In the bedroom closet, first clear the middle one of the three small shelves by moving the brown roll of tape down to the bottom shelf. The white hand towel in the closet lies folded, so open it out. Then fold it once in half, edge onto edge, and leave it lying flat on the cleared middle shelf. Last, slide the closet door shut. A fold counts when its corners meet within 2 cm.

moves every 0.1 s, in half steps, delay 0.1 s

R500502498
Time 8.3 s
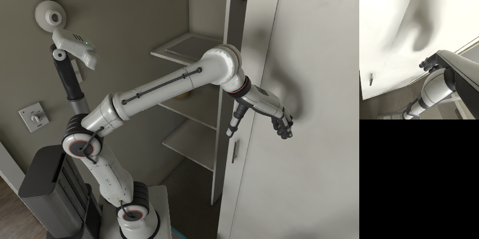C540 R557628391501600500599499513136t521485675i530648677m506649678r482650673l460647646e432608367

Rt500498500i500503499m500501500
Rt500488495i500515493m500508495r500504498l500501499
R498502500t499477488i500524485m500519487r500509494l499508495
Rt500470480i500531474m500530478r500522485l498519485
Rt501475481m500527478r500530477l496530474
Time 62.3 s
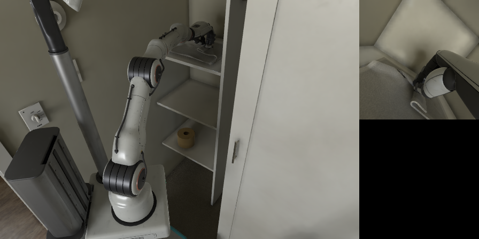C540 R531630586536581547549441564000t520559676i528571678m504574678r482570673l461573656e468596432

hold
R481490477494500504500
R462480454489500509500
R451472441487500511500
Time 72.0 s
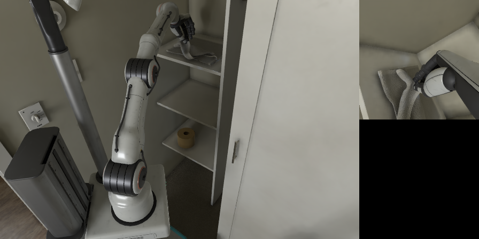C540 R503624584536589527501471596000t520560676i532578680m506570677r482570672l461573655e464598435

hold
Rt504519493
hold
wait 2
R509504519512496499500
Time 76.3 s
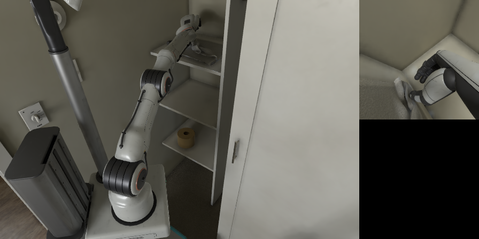C540 R515624610529569567487434574036t522533678i530591678m506591678r482592672l461595655e474613443

R494478434478512503500t500507498
R496484432476512505500
R496484428475516509500
R500486424475522511500
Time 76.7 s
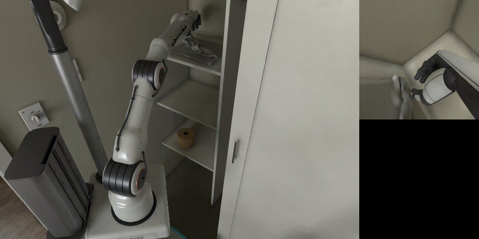C540 R513619596531578553495445584029t522541676i530591678m506591678r482592672l461595655e470599435

R502488428477526515500
R504494434481526517500
R505500442485528519500
R505502446487528519500
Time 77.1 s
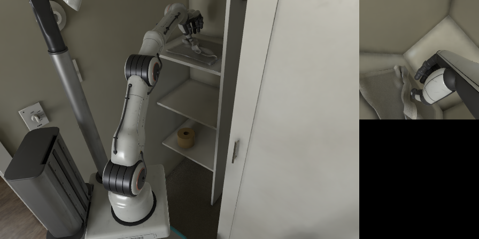C540 R513617580530589536515459590029t522541676i530591678m506591678r482592672l461595655e467592428

R507502448489528519500
R507504448489528519500
R507504450489526519500
R507504452489526519500
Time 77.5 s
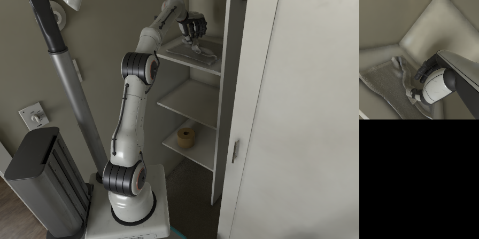C540 R515617569522595524540469586029t522541676i530591678m506591678r482592672l461595655e466588425

R509504452491526520500
R506504458491522516500
R501504476494510508500
hold
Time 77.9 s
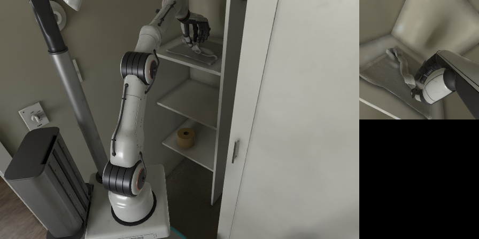C540 R516618559512598515559481579029t522541676i530591678m506591678r482592672l461595655e466587423

hold
hold
hold
R504506508495490490500t499499500i500502500m500502500r500502500l500502500
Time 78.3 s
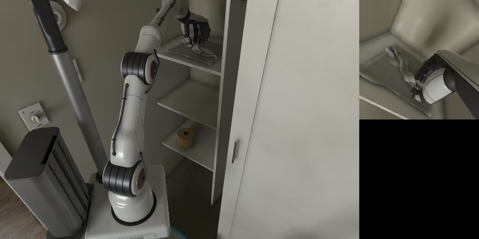C540 R516618558511598514560482578029t522541676i530591678m506591678r482592672l461595655e466588424

R505512518489480479500t499493500i500508500m500508500r500508500l500508500
R507516524487476475500i500508500
R507516522487474475500
R507514520487474475500
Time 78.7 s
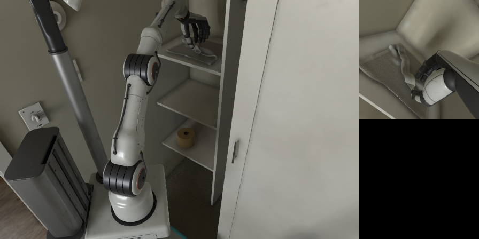C540 R517620562522597509547482586041t521536676i530597678m506598678r482598672l461601655e466592429

R507516520487474475500
R507520520489476475500
R507526520491480477500
R505528514495486486500
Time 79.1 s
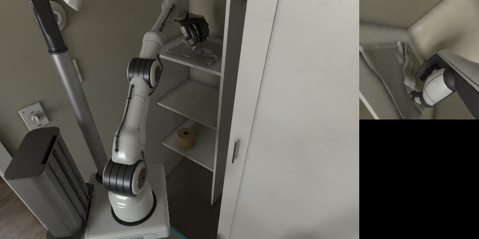C540 R520624567538592505526484595044t521534676i530599678m506599678r482600672l461602655e467598435

R506534508
R508534504
R506532504500500500500
R502520500
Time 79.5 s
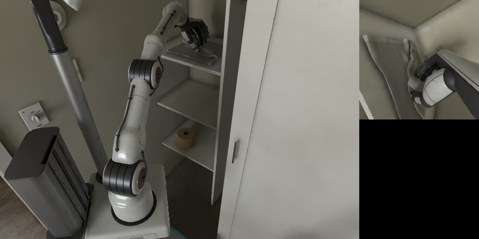C540 R522630570544590505519486597044t521534676i530599678m506599678r482600672l461602655e467600436

hold
hold
hold
hold
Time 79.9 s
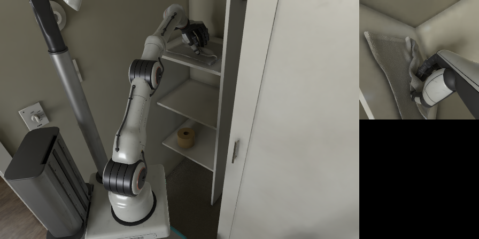C540 R523632571544590504519486597044t521534676i530599678m506599678r482600672l461602655e468600436

hold
Rt501505500i500496500m500495500r500495500l500495500
hold
Ri500496500m500495500l500495500
Rt500503500i500495500m500495500r500495500l500494500
Rt500503500m500495500
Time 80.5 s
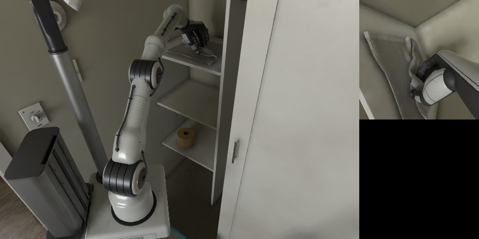C540 R523632571544590504519486597035t521538676i530596678m506594678r482595672l461598655e468600436

Rt500503500i500495500m500495500r500495500l500494500
Rt500504500i500495500m500495500r500495500l500494500
Rt500504500i500495500m500495500r500495500l500494500
Rt500504500i500494500m500495500r500495500l500494500
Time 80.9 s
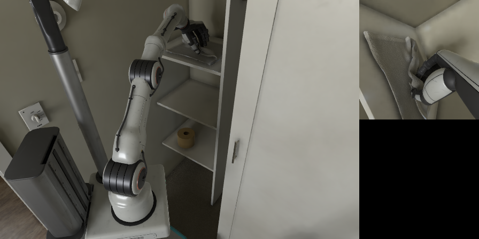C540 R523632571544590504519486597027t521541676i530590678m506588678r482589672l461590655e468600436

Rt500504500i500494500m500495500r500495500l500494500
Rt500504500i500494500m500495500r500495500l500494500
Rt500504500i500493500m500495500r500495500l501494500
Rt500505500i500493499m500494500r500495500l501494500
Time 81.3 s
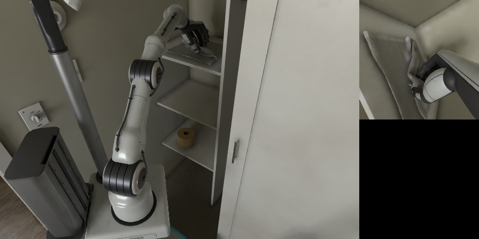C540 R523632571544590504519486597016t521546677i530584679m506582678r482583673l460582656e468600436

Rt500505500i500492499m500494500r500495500l500494499
Rt500506500i500492499m500494500r500495500l500494499
Rt500507499i500492499m500494499r500495500
Rt500504499i500496499m500497499r500494500
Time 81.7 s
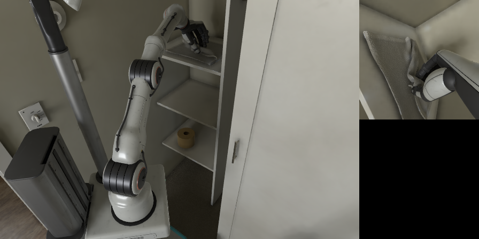C540 R523632571544590504519486597009t521548677i530580679m505576679r482577673l461575655e468600436

Rt501512497i499491497m500496498r500495500
Rt501519494i499488495m501494497
Rt502524493i499485495m501493497
Rt502523493
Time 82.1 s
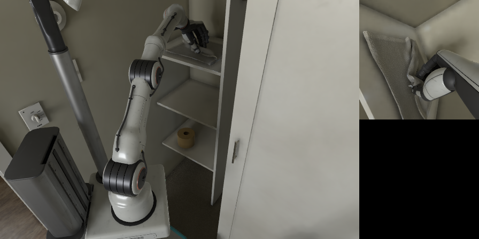C540 R523632571544590504519486597005t521550677i530578679m506574679r482570673l461573655e468600436

hold
hold
Rt502523493i498485495
hold
R498502496m500492496
Ri499484494
R498502496
hold
Rt502524492
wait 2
R500490496
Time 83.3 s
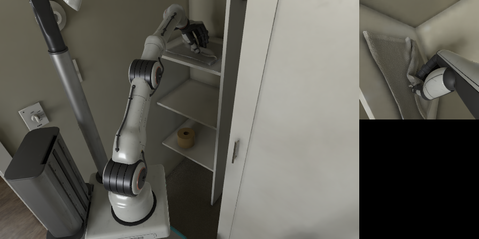C540 R522632571544590504519486597004t522551678i531578680m505574679r482570673l461573655e467600436

R502476496504500500500
R514470499512502501500
R528472500520502501500
R534476502522502501500
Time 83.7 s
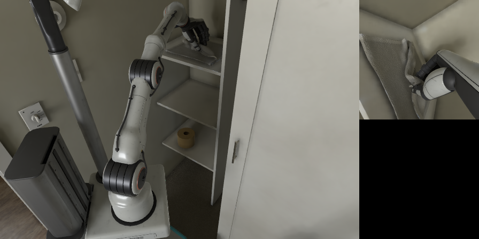C540 R523629571544590506520484597004t522551678i531578680m505574679r482570673l461573655e468600436

R532480502522502501500
R516490501514502501500
R504498496
R498500496502500500500
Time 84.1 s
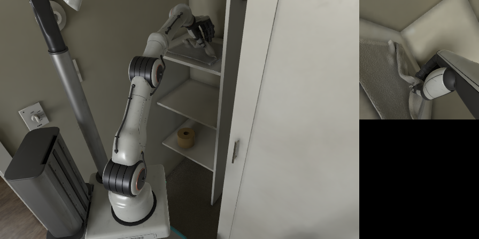C540 R530624573543588519522470593004t521551677i531578680m505574679r482570673l461573655e469595431

hold
R500500496
hold
R510502499502500500500
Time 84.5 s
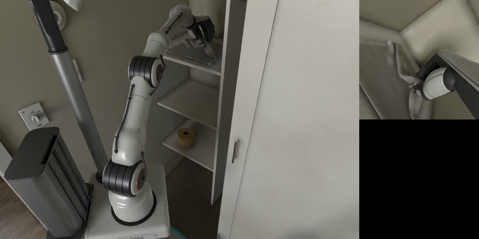C540 R530624573543588519522469593004t521551677i531578680m505574679r482570673l461573655e469594430

R534500502508500500500
R558502505514500501500
R570502508518498501500
R572506508516498501500
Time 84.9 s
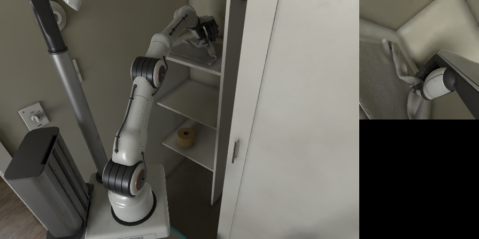C540 R537624574543587523522465591003t521551677i531578680m505574679r482570673l461573655e472596431

R568510510514500503500
R563516511512502503500
R559520511508500502500
R554522509506500504500
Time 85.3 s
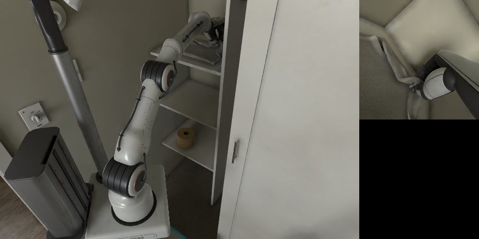C540 R552626577541586532523457587003t521552677i531578680m505574679r482570673l461573655e480601433

R548522509506500504500
R538518506
R518510503504500500500
Rm501491496
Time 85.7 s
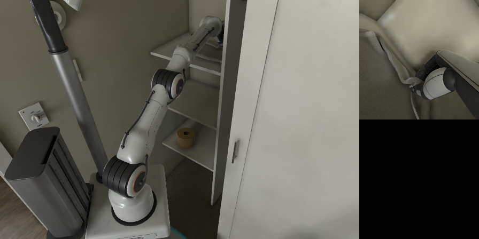C540 R562631580538586534524455586003t521552677i531578680m505574679r482570673l461573655e487613438

hold
hold
Rt502521493i498486495m501493497r500501500l500501501
Rt501508496i498498497m501504498r500511501l498511502
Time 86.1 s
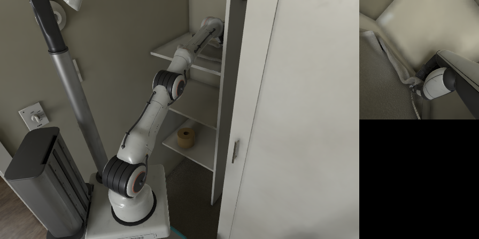C540 R563631580538586535524455586003t521552677i531578680m505574679r482570673l461573655e487613438

Rt501491499i499514500m501514499r500518501l497520501
R498502496t500482500i499518500m501519500r500522500l500528500
Rt501480501i499520499m500517499r501514499l502519499
Rt500483500i500511498m500513499r501512499l502510499
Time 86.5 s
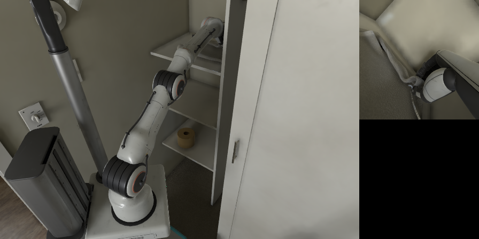C540 R563631580538586535524454586022t521545676i530590679m506587678r482587673l459593656e487613438

Rt501487500i500504499m500507500r500507500
Rt501489500i500499500r500505500
hold
Rr500501500
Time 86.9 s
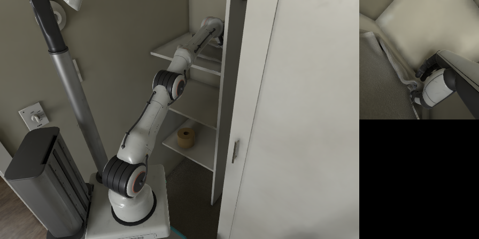C540 R563631580538586535524454586046t521533675i530600678m506600678r482599673l461602655e487613438

Rt501494502m500499500
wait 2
R494480492t500499501i500495500m500495500r500496500l500495500
R489456487498502502500t500507501m500495500r500495500
R469446474498504502500t500512500i500495500m500494500r500495500l500495500
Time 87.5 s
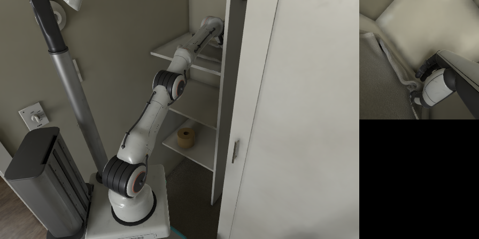C540 R563629580538586535524454586046t522531677i530598678m506598678r482599673l460601655e487614438

R448454463498504504500t500507500i500495500m500495500r500495500l501495500
R428460452496506506500i500499500m500499500r500495500
R419476450491510510500t500505498i500497499m500498499r500493500l500493500
R417490451491512514500t500503500i500498500m500499500r500499500l500499500
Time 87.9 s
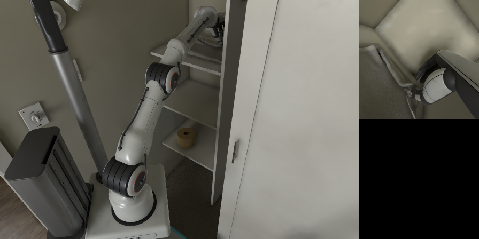C540 R553619573536588532529457586031t521540677i530592678m506591678r482592673l461594655e481601432

R417494451491512516500t500505499i500497500m500498500r500496500l500496500
R417498449491514520500t501509498i500495499m500497499r500502500l500502500
R417502451489516521500t500499500i500501500m500499500l500502500
R416506453489518523500i500502500
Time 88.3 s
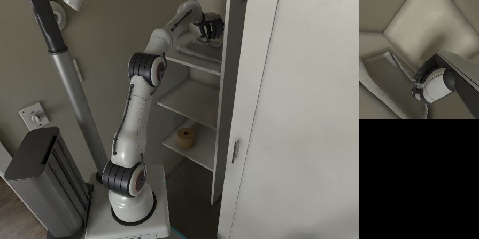C540 R535617563528593525541465584022t522546676i530588678m506590678r482588673l461591655e471587421

R418510456489518525500m500501501
R432508460491516524500m500501500
R450508469493512518500
R473506483495506510500
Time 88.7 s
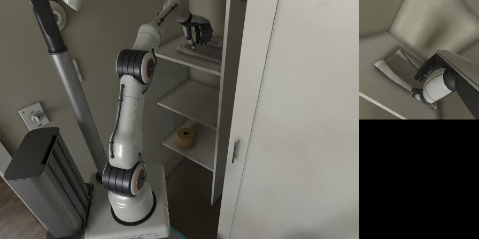C540 R518619554515598516557478580026t522543676i530590678m506590678r482591673l461594655e464582416

R490504493
R498500498498500502500
hold
hold
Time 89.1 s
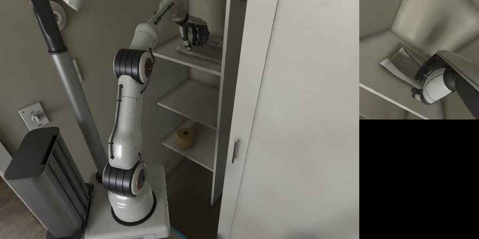C540 R514620552511598514560482578026t521543676i530590678m506590678r482591673l461594655e463582415

R510504505498500502500t500497500i500503500m500504500r500504500l500504500
R517508513498500504500t500491500i500509500m500509500r500509500l500509500
R521510519498500506500t500486500i500514500m500514500r500513500l500514500
R521508517498500506500t500483500i500517500m500516500r500514500l500516500
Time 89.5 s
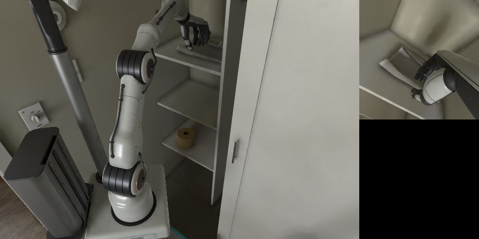C540 R516620553509599513560484578033t521539676i530594678m506594678r482595673l461598655e465584419

R521506517498500506500t500482500i500517500m500517500r500516500l501513500
R519508517498500504500t500486500i500514500m500514500r500515500l500512500
R519508517498500504500l500509500
R519510515498500504500
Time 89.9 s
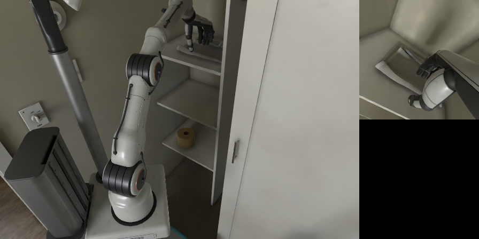C540 R520622558505599511560489579075t521518676i530615678m506615678r482614673l461616656e470592427

R517510513
R513512511500498502500t500499500
R512510509
R512512509
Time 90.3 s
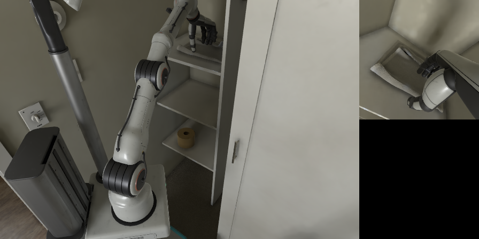C540 R524624562503600509560491579082t521515676i530618678m506618678r482619673l461622655e474601435

R510512509
R508514504
R504510500
hold
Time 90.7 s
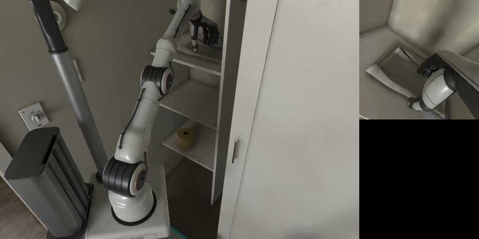C540 R526626564502600509560491579083t521514676i530618678m506618678r482619673l461622655e477609440

hold
hold
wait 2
R496518494500500502500
R496534494498500504500
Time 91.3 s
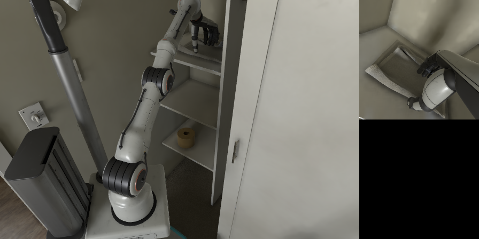C540 R527626565502600509560491579083t521514676i530618678m506618678r482619673l461622655e477610441

R496536494498500504500
R498530496500500504500
R498522496
R498518496
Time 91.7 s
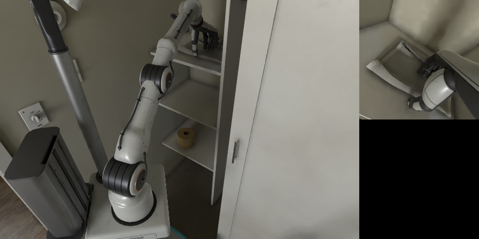C540 R526633565499600508560494580083t521514676i530618678m506618678r482619673l461622655e476606438

R496512494
hold
hold
hold
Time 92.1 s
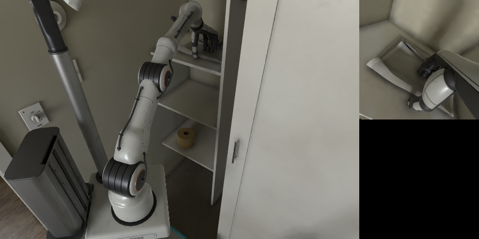C540 R526635564499600508560494580083t521514676i530618678m506619678r482619673l461622655e476603436

hold
R498506496
R498508496m500499500
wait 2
Rt500506500i500495500m500495500r500495500l500496500
hold
Ri500495500r500495500
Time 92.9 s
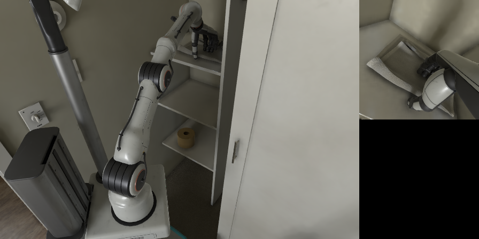C540 R526635564499600508560494580079t521516676i530616678m506617678r482616673l461619656e476603436

Rt500505500i500495500m500495500r500495500l500497499
Ri500495500r500495500l500497500
Rt500504500i500495500m500495500r500495500l500496500
Rt500504500i500495500m500495500r500495500l500495500
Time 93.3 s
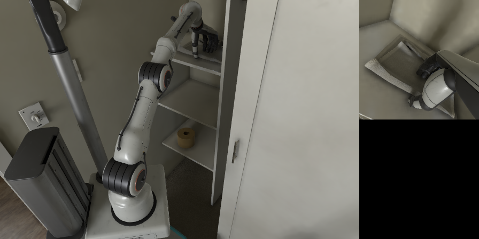C540 R526635564500600508560494580070t521520676i530611678m506612678r482610673l461615655e476603436

Rt500504500i500495500r500495500
Rt500504500i500495500m500496500r500495500l500496500
Rt500504500i500495500m500496500r500495500l500495500
Rt500504500i500495500m500496500r500495500l500495500
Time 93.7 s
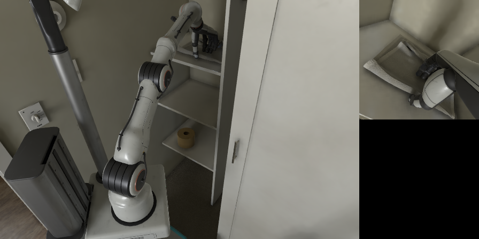C540 R526635564500600508560494580063t521523677i530606678m506608677r482605673l461610655e476603436

Rt500505500i500495500m500496500r500495500l500495500
Rt500505500i500495500m500496500r500495500l500495500
Rt500505500i500495500m500496501r500495500l500495500
Rt500505500i500495500m500496501r500495500l500495500
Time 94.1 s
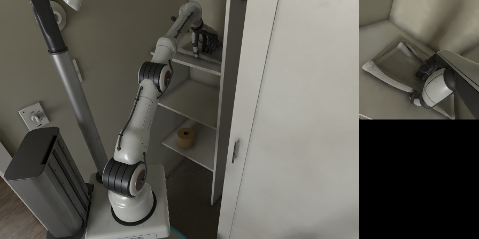C540 R526635564500600508560494580054t522528677i530602678m506604677r482599673l461603655e476603436

Rt500505500i500494500m500496501r500495500l500495500
Rt500505500i500494500m500495500r500494500l500495500
Rt500505500i500494500m500495500r500494500l500495500
Rt500505500i500493500m500495500r500494500l500495500
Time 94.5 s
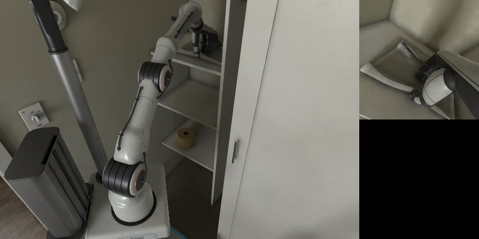C540 R526635565500600509560493580043t522534677i530597679m506599678r482592673l461597655e476603436

Rt500505500i500493499m500495500r500494500l500495500
Rt500505500i500492499m500495500r500494500l500495500
Rt499505500i500493500m500496501r500494499l500495500
Rt499505500m500496501r500494499l500495500
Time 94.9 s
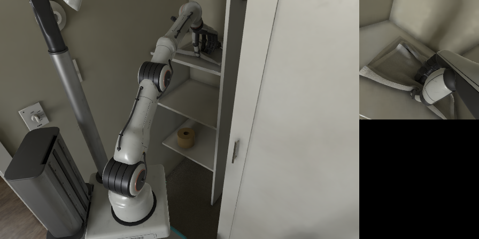C540 R526635565500600509560493580031t522539677i530589678m506593677r482585673l460590655e476603436

Rt500505500i500494500m499496501r500494500l500494500
Rt500506500i500492499m499495500r500495500l501494500
Rt500506500i500492499m500495500r500495500l501494500
Rt500506500i500492499m500495500r500494500l500494500
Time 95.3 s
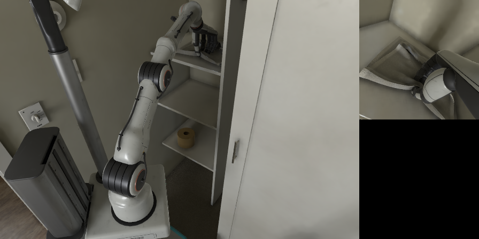C540 R526635565500600509560493580019t521545677i530584679m505588678r482578673l461583655e476603436

Rt500507499i500493499m500495500r500495500l500495500
Rt500507499i500492499m500495500r500494500l500495500
Rt500508499i500498499m500495500l500494500
Rt500503499m500495500l500496500
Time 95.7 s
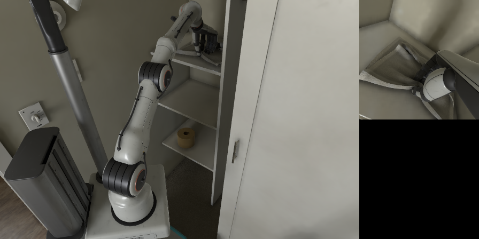C540 R526635565500600509560493580011t521548677i530579679m506582678r482572673l461576655e476603436

Rm500495500
Rt501510497i499493498m500499499r500503499l500503500
Rt502522493i499487496m500497498
Rt503533488i499481493m500494496
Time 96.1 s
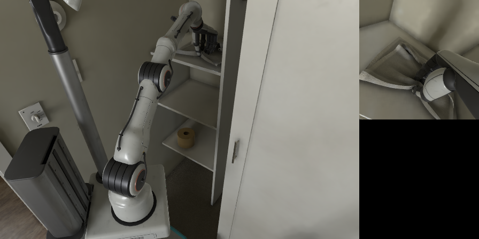C540 R526635565500600508560493580009t521549677i530580679m506580678r482572672l461575655e476603436

Rt504534487i499480493m501493497
hold
hold
Rr500500501
Rm500492497r500499501
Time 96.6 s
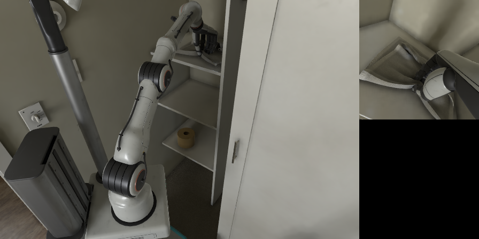C540 R526635564500600509560493580006t522553676i531579679m506580677r482574673l460576655e476603436

hold
hold
Rl500499500
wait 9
R489490487500500498500
R481472477
R472460464500500496500
